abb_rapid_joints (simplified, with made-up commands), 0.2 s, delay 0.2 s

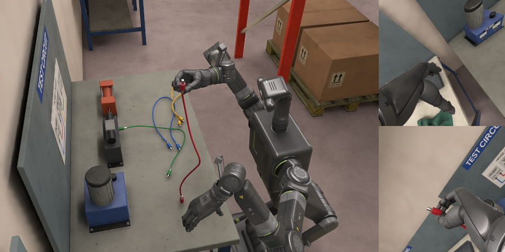R joints 150 22 -86 93 -121 59 -13, 447 69 1527, 49 86 13, 87 -50 0, 11, tips 13 31 124, 24 58 125, 6 56 125, -10 43 56, -22 42 51. L joints 107 60 -52 98 84 -114 33, 433 352 1192, -12 0 -99, -99 0 12, 96, tips 15 12 123, 21 -106 124, 4 -106 125, -13 -107 122, -28 -104 102. Torso joints 247. Base. Camera 648 1048 2264, -17 -72 -67, -98 22 1
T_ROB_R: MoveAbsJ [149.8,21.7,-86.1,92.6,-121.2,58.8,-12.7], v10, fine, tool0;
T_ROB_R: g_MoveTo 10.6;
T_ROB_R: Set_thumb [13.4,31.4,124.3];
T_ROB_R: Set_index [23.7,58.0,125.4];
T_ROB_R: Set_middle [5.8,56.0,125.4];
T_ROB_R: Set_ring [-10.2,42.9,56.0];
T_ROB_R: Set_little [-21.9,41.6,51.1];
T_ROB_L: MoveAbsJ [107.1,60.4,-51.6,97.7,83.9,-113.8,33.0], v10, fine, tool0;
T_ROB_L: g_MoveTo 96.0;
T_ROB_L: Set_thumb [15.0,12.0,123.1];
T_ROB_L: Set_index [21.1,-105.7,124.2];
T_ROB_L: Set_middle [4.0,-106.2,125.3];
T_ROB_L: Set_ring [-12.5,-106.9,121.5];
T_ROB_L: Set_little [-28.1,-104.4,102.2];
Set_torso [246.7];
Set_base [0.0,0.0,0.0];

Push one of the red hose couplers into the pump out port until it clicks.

T_ROB_R: MoveAbsJ [149.8,21.7,-86.1,92.6,-121.2,58.8,-12.8], v20, fine, tool0;
T_ROB_R: g_MoveTo 0.0;
T_ROB_R: Set_thumb [16.1,52.7,117.2];
T_ROB_R: Set_index [21.1,45.0,120.3];
T_ROB_R: Set_middle [5.4,47.1,120.9];
T_ROB_R: Set_ring [-10.5,42.5,55.6];
T_ROB_R: Set_little [-21.5,41.6,51.0];
Set_base [4.1,0.0,0.0];
